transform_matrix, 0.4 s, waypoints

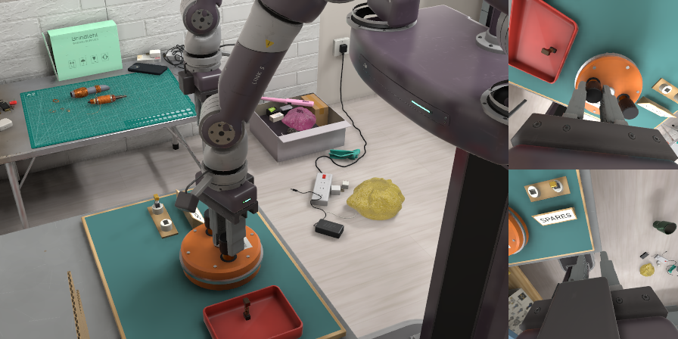R 391 -262 152, -1 0 -100, 1 -100 0, 26. L 458 17 93, 0 0 -100, 33 -94 0, 27. Base. Camera 718 758 755, -32 -77 -56, -92 39 -1
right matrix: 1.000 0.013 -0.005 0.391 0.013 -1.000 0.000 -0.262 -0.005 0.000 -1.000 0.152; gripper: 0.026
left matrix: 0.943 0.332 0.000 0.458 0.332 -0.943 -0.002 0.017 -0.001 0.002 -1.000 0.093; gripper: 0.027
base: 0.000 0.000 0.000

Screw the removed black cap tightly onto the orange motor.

right matrix: 1.000 0.013 -0.006 0.391 0.013 -1.000 0.000 -0.262 -0.006 0.000 -1.000 0.152
left matrix: 0.988 0.155 0.004 0.459 0.155 -0.988 -0.003 0.017 0.004 0.003 -1.000 0.093; gripper: 0.000
